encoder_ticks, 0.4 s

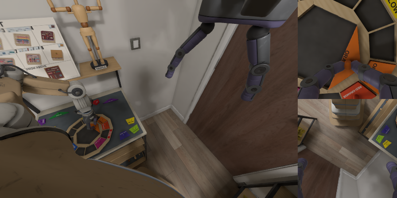R joints 151 -17 -136 55 76 99 -149, 283 24 530, 0 0 -100, 0 100 0, 126, tips 0 -74 146, 0 74 147. L joints 80 82 -119 108 -60 -17 -42, 200 528 44, -8 12 -99, 91 41 -2, 7, tips 0 13 145, 0 -11 146. Torso joints 600. Base. Camera 86 43 650, 61 33 -72, 48 -88 0
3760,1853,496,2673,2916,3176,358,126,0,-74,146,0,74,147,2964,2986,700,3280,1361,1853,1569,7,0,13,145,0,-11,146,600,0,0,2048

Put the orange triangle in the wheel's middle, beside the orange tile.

3759,1853,496,2672,2914,3177,357,126,0,-74,146,0,74,147,2961,2981,699,3274,1366,1854,1567,0,0,3,141,0,4,139,600,0,0,2048
